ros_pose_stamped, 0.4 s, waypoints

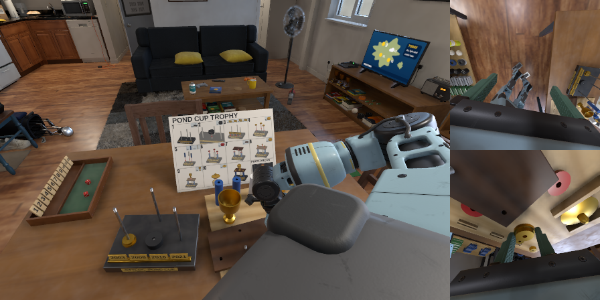R 245 -464 818, -40 -17 -90, 40 -92 0, 41. L 297 261 1200, 0 1 -100, 64 -77 -1, 110. Base. Head -46 37. Camera 121 -63 1416, 56 -57 -60, -72 -70 0
right_pose: {position: {x: 0.2449, y: -0.4637, z: 0.8180}, orientation: {x: 0.954, y: 0.200, z: -0.219, w: 0.045}}
right_gripper: {position: 0.0406}
left_pose: {position: {x: 0.2967, y: 0.2608, z: 1.2001}, orientation: {x: -0.940, y: -0.341, z: -0.002, w: 0.005}}
left_gripper: {position: 0.1100}
base: {forward: 0.0000, left: 0.0000, turn_left: 0.000}
head: {pan: -0.800, tilt: 0.641}

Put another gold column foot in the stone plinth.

right_pose: {position: {x: 0.3343, y: -0.4017, z: 0.8778}, orientation: {x: 0.973, y: -0.052, z: -0.226, w: -0.010}}
right_gripper: {position: 0.0013}
left_pose: {position: {x: 0.2976, y: 0.2609, z: 1.1997}, orientation: {x: -0.940, y: -0.341, z: -0.002, w: 0.005}}
